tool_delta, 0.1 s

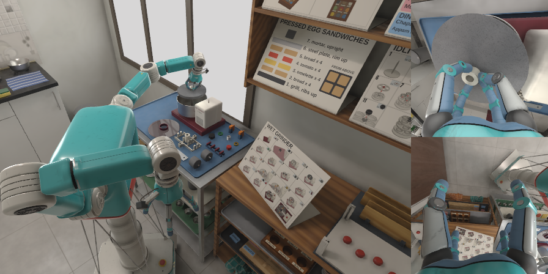R -99 640 462, 0 100 0, -7 0 100, 126, tips 0 -73 123, 72 0 123, 0 72 123, -72 0 123. L -77 811 1504, -19 96 19, 98 20 -4, 17, tips 0 4 121, 26 0 122, 0 -27 123, -5 0 121. Base. Camera 1035, 0 63 78, 100 0 0

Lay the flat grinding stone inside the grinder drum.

R501499500500500500500i500500500r500500500 L498501507500500500485t501478483i460498470m502542470r532498470 B500500500
